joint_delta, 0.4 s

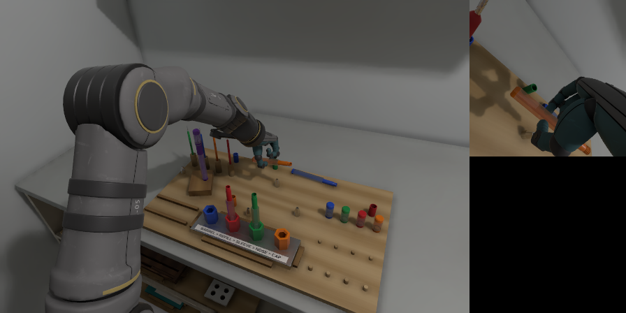R joints -17 33 -10 94 -38 29 51, 588 22 873, -6 -17 -98, 96 -27 -1, 4, tips 15 26 90, 15 49 91, 5 37 54. Torso joints 492. Base. Camera 23 -215 1354, 69 42 -59, 46 -89 -9

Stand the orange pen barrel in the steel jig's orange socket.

R365549401441442860609496t501505498i501497499m500500500 B500500500
